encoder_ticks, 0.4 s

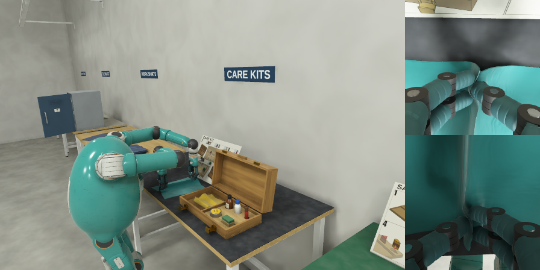R joints 94 6 -81 93 -97 84 -2, 279 149 39, 1 -1 -100, 31 -95 1, 0, tips 0 -11 146, 12 5 148, -12 5 147. L joints 82 56 -78 88 -91 80 -23, 503 216 40, -1 1 -100, 29 -96 -1, 0, tips 0 7 146, 12 -6 147, -12 -7 147. Torso joints 485. Base. Camera 91 -1499 775, 26 93 -24, 96 -28 -4
3123,2113,1131,3109,945,3009,2025,0,0,-11,146,12,5,148,-12,5,147,2977,2682,1165,3054,1014,2959,1784,0,0,7,146,12,-6,147,-12,-7,147,485,0,0,2048

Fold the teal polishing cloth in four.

3132,2148,1148,3144,962,3023,2026,0,0,1,141,12,-6,142,-12,-3,143,2999,2671,1169,3063,1007,2971,1810,0,0,-5,140,12,3,143,-12,3,143,485,0,0,2048
